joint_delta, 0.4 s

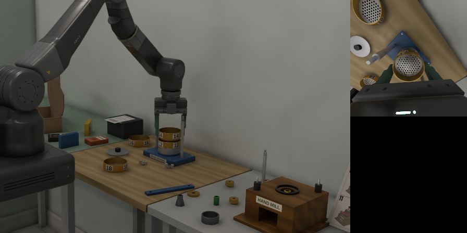R joints -6 58 74 0 48 -46, 638 -7 98, 0 0 -100, 79 -62 0, 79. Torso joints 456. Base. Camera -674 -1419 658, 66 70 -25, 73 -68 3

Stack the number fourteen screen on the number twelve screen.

R500508500500491500490 B500500500
